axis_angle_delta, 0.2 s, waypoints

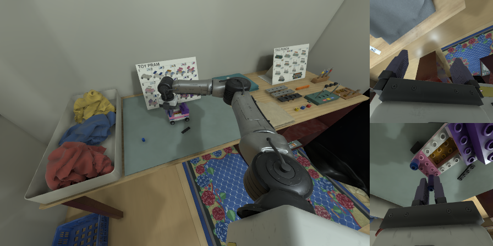R 474 -554 104, -1 0 -100, -99 -16 1, 14. L 366 446 307, 0 0 -100, 0 -100 0, 94. Head -69 47. Camera 189 -74 599, 25 -63 -73, -93 -36 0

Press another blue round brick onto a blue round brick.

right position: 0.0 0.0 -0.3; rotation: -0.93 0.03 -0.38 0.1; gripper: 0.7
left position: 0.0 0.0 0.0
